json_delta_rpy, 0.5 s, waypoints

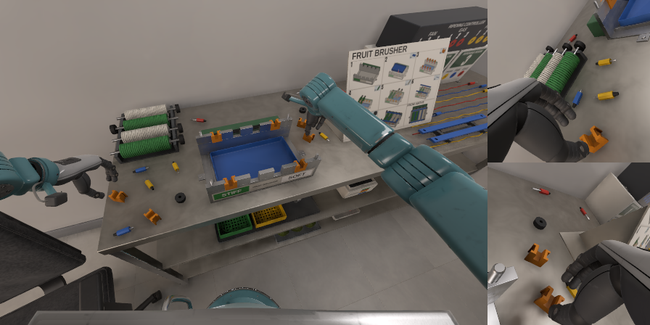R 659 -248 906, 0 0 -100, 72 -69 0, 36, tips 15 21 124, 21 72 125, 4 72 125. L 406 370 926, 0 0 -100, -99 16 0, 36, tips 15 -21 124, 21 -72 125, 4 -72 125. Base. Head 0 52. Camera 142 0 1360, 62 0 -78, 0 -100 0

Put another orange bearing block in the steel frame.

{"right": {"position": {"x": -1.2, "y": 1.0, "z": -33.5}, "grip": 0.36, "thumb": {"thumb_x": 0.1, "thumb_y": 1.9, "thumb_z": 0.0}, "index": {"index_x": 0.0, "index_y": -1.5, "index_z": 0.0}, "middle": {"middle_x": 0.0, "middle_y": -1.5, "middle_z": 0.0}}, "left": {"position": {"x": 0.2, "y": -0.3, "z": -16.7}, "rotation": {"roll": 0.1, "pitch": 0.0, "yaw": 0.0}, "grip": 0.38, "thumb": {"thumb_x": 0.2, "thumb_y": 0.7, "thumb_z": 0.0}, "index": {"index_x": 0.0, "index_y": 0.1, "index_z": 0.0}, "middle": {"middle_x": 0.0, "middle_y": -0.1, "middle_z": 0.0}}}
